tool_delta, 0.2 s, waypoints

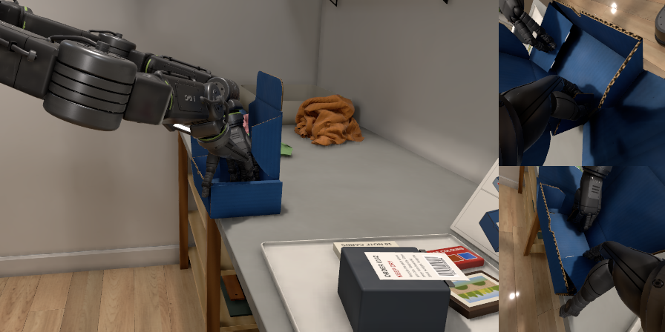R -43 333 961, -3 100 -6, 58 6 82, 81, tips 13 -16 100, 17 91 103, 3 96 102, -11 98 98, -23 89 85. L -14 367 1156, 17 93 32, -28 -27 92, 16, tips 19 -40 102, 19 -51 103, 3 -86 104, -10 -90 103, -22 -83 88. Base. Camera 390, 1 28 96, 100 -3 0

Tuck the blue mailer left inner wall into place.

R482501502501500466500t500501500i500504498m500499501r500498501l499503498 L503498509497502501485t499479487i498515494m504489499r500501500l496502501 B500500500
